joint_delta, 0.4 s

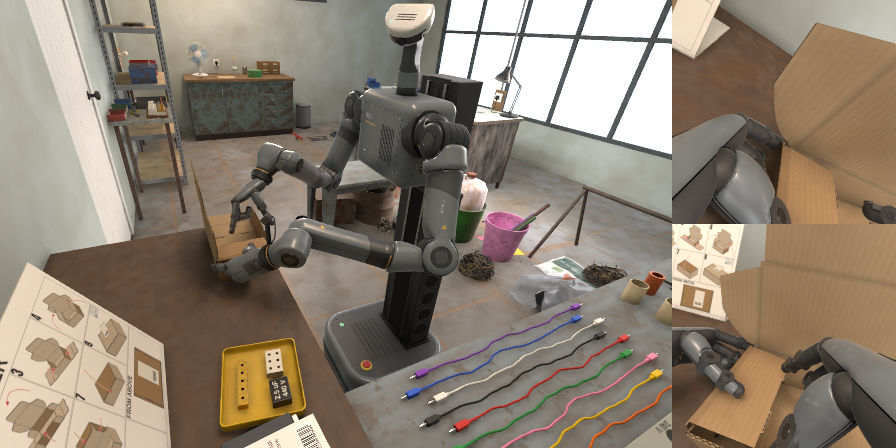R joints 15 12 -32 118 14 -77 53, 537 12 108, -2 49 -87, 100 3 -1, 71, tips 17 -13 122, 29 105 124, 6 44 75, -13 40 67. L joints 10 31 -22 106 47 -45 76, 608 97 63, 11 -91 -40, -90 -26 34, 66, tips 16 12 122, 28 -97 125, 6 -44 75, -13 -40 67. Torso joints 653. Base. Camera 687 891 614, -38 -78 -49, -91 41 4

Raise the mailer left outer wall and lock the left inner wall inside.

R484517463463494586531499t500501500i500501500m500500501r500500500 L500500499497500503496482t499495501i500506502m500500501r500500500 B500500500
